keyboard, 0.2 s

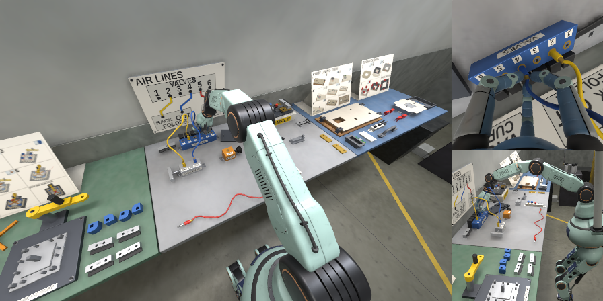R -154 585 681, -38 91 18, -82 -42 38, 14, tips 0 -16 146, 13 7 146, -13 6 146. Base. Head -25 48. Camera 1522, 0 74 67, 100 0 0

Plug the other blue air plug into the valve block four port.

> d3 r6 s1 z17 thumb 0 -1 0 index 1 0 0 middle -1 1 0
